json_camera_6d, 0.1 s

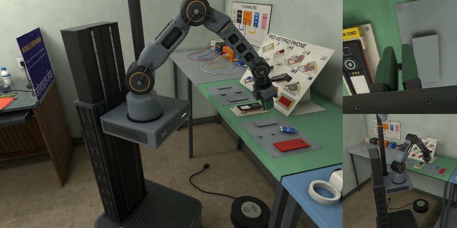R 421 -39 1019, 39 77 50, 22 45 -86, 9. Base. Camera 540, -6 -88 -48
{"arm": {"position": [0.421, -0.039, 1.019], "rotation": [0.892, -0.452, -0.010, 0.219, 0.452, -0.864], "gripper": 0.009}, "base": [0.000, 0.000, 0.000]}

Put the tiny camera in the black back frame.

{"arm": {"position": [0.425, -0.059, 1.063], "rotation": [0.891, -0.453, -0.011, 0.221, 0.455, -0.863], "gripper": 0.008}, "base": [0.000, 0.000, 0.000]}
